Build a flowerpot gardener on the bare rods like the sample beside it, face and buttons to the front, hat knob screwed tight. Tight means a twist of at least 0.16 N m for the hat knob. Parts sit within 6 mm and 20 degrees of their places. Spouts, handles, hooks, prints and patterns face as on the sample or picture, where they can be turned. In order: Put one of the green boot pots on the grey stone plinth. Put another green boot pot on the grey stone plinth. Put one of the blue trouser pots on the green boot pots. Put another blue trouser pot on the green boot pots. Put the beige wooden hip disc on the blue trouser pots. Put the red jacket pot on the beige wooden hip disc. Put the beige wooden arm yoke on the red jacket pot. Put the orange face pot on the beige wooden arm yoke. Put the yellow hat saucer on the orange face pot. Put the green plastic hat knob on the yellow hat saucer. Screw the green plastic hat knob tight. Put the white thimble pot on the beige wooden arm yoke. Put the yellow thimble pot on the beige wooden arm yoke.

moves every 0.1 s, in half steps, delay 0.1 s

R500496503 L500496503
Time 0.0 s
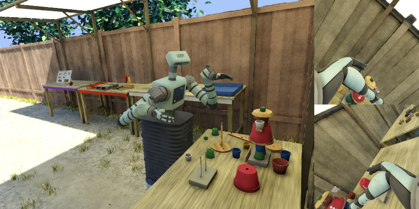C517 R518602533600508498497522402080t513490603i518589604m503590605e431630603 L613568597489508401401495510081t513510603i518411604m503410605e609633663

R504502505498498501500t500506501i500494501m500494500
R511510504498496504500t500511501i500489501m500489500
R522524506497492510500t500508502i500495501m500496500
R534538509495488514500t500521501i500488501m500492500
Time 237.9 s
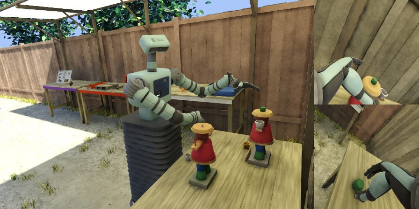C517 R583675610500600500591500542047t513509605i518570605m504570605e522610542 L637583564476526407403500525081t513528593i517395596m503394594e589605666

R443460467500488500500 Li500497497
R421476461500486500500 Li501497497
R413490463500484500500 Li501497497
R421498467500486500500 Li500497497
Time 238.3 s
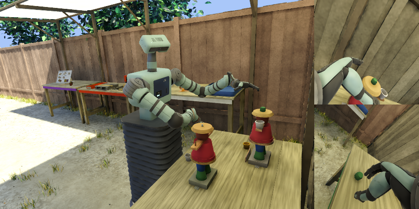C517 R571668603501600500587499550047t513509605i518570605m504570605e520609526 L637583564476526407403500525081t513528593i518394596m503394594e589605666

R434500472498488501500 Li500497497
R450500480500492503500 Li500497497
R468498487501494502500 Li500497497
R482498493 Li500497497
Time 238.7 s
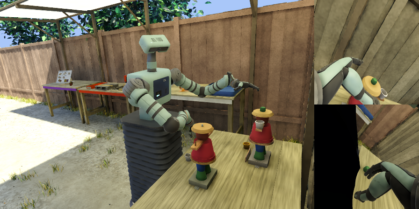C517 R558668597501600500582499557047t513509605i518570605m504570605e513611514 L637583564476526407403500525081t513528593i518394595m503394594e589605666

Li500498497
Li500498497
R497498500 Li500498497
Li501497497
Li501497497
Li500497497
Li500497497
Li500497497
Li500497497
Li500497497
Li500497497
Li500497497
Li501497497
Li501497497
Li500498497
Li500498497
Li500498497
Li500497497
Li500497497
Li500497497
Li500497497
Li500497497
Li501497497
Li501497497
Li500497497
Li500497497
Li500497497
Li500497497
Li500498497
Li500498497
Li500498497
Li501497497
Li501497497
Li500497497
Li500497497
Li500497497
Li500497497
Li500497497
Li500497497
Li500497497
Li500497497
Li501497497
Li501497497
Li500498497
Li500498497
Li500498497
Li500497497
Li500497497
Li500497497
Li500497497
Li501497497
Li501497497
Li500497497
Li500497497
Li500497497
Li500497497
Li500497497
R500498500 Li500498497
R508498504500502500500 Li500498497
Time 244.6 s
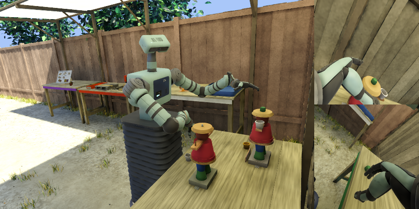C517 R557668597500600500582500557047t513509605i518570605m504570605e513611514 L637583564476526407403500525081t513528593i517394595m503394594e589605666

R520498510500504500500e517492517 Li500498497
R537496517500506500500 Li501497497
R552496524500510500500 Li501497497
R567496530499512498500 Li500497497
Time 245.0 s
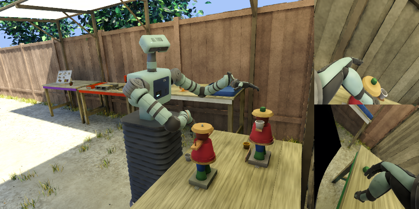C517 R562668599500600500584500555047t513509605i518570605m504570605e516610518 L637583564476526407403500525081t513528593i517395596m503394594e589605666

R575496534499514498500 Li500497497
R568496532500514500500 Li500497497
R556496526500512497500 Li500497497
R540496517500508497500 Li500497497
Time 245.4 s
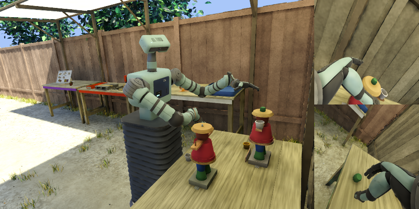C517 R578668606499600500589501546047t513509605i518570605m504570605e522608531 L637583564476526407403500525081t513528593i518395596m503394594e589605666

R526496511 Li500497497
R509496506502502499500 Li500497497
Li500497497
Li501497497
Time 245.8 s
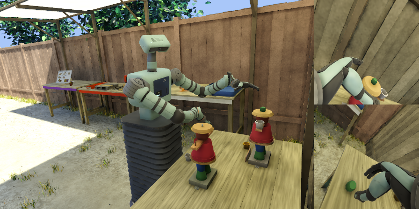C517 R584668609500600500590500543047t513509605i518570605m504570605e524607537 L637583564476526407403500525081t513528593i517394595m503394594e589605666

Li501497497
Li501498497
Li500498497
Li500498497
Li500497497
Li500497497
Li500497497
Li500497497
Li500497497
Li500497497
Li500497497
Li500497497
Li500497497
Li500497497
Li501497497
Li501498497
Li500498497
Li500498497
Li500497497
Li500497497
Li500497497
Li500497497
Li500497497
Li501497497
Li501497497
Li500497497
Li500497497
Li500497497
Li500497497
Li500498497
Li500498497
Li500498497
Li500497497
Li501497497
Li501497497
Li501497497
Li500497497
Li500497497
Li500497497
Li500497497
Li500497497
Li500497497
Li500497497
Li500498497
Li500498497
Li500498497
Li500497497
Li501497497
Li501497497
Li500497497
Li500497497
Li500497497
Li500497497
Li500497497
Li500497497
Li500497497
Li500497497
Li501497497
Li501498497
Li500498497
Li500498497
R497498500 Li500497497
R498504501 Li500497497
R498514504 Li500497497
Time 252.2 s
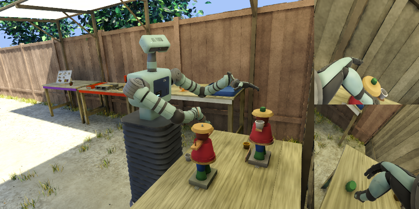C517 R584669609500600500590500543047t513509605i518570605m504570605e524608538 L637583564476526407403500525081t513528593i518395596m503394594e589605666

R495524506 Li500497497
R493534508 Li500497497
R493536508e495508524
R495532506499500498500e497506522 Li501497497
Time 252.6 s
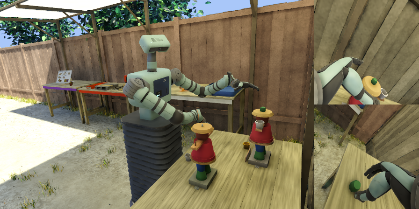C517 R584674610500600500590500543047t513509605i518570605m504570605e523609541 L637583564476526407403500525081t513528593i517395596m503394594e589605666

R495526504e496506518 Li501497497
R496516501 Li500497497
R497506500 Li500497497
Li500497497
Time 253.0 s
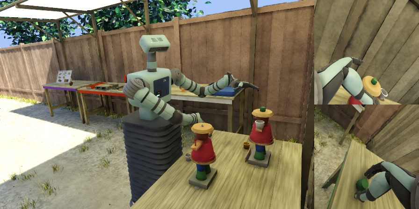C517 R583681611500600500590500543047t513509605i518570605m504570605e522611544 L637583564476526407403500525081t513528593i518394596m503394594e589605666

Li500497497
Li500498497
Li500498497
Li500498497
Li501497497
Li501497497
R497496500 Li500497497
Li500497497
Li500497497
Li500497497
Li500497497
Li500497497
Li500497497
Li500497497
Li501497497
Li501498497
Li500498497
Li500498497
Li500497497
Li500497497
Li500497497
Li500497497
Li500497497
hold
Li501497497
Li501497497
Li500497497
Li500497497
Li500497497
Li500498497
Li500498497
Li500498497
Li500497497
Li501497497
Li501497497
Li500497497
Li500497497
Li500497497
Li500497497
Li500497497
Rt500505500i500496500m500496500 Li500497497
Ri500495500m500495500 Li500497497
Rt500505500i500495500m500495500 Li500497497
Rt500504500i500495500m500495500 Li501497497
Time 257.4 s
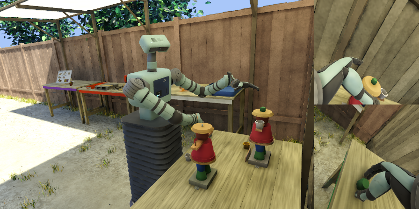C517 R583681611500600500590500543040t513513605i518566605m504566605e522611544 L637583564476526407403500525081t513528593i517394595m503394594e589605666

Rt500504500i500495500m500495500 Li501498497
Rt500504500i500495500m500495500 Li500498497
Rt500504500i500495500m500495500 Li500498497
Rt500504500i500495500m500495500 Li500497497
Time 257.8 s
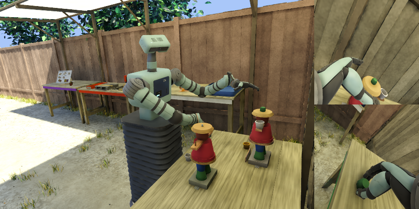C517 R583681611500600500590500543030t513517605i518560605m504560605e522611544 L637583564476526407403500525081t513528593i518395596m503394594e589605666

Rt500505500i500495500m500495500 Li500497497
Rt500502500i500495500m500495500 Li500497497
Rt500504499i500498499m500500499 Li500497497
Rt501513497i500494498m500498499 Li500497497
